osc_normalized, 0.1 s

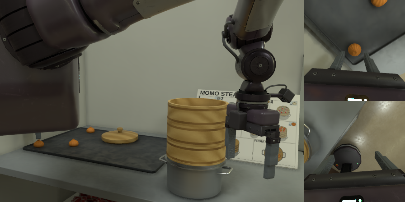R 473 -176 182, 0 0 -100, 0 -100 0, 110. L 48 672 63, 0 0 -100, 4 -100 0, 52. Base. Camera 61 -628 400, 37 92 -15, 93 -38 1

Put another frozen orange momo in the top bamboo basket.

[0.000, 0.000, 0.000, 0.000, 0.000, 0.000, -1.00, -0.001, -0.002, -0.025, 0.000, 0.000, 0.000, 0.04, 0.000, 0.000, 0.000]
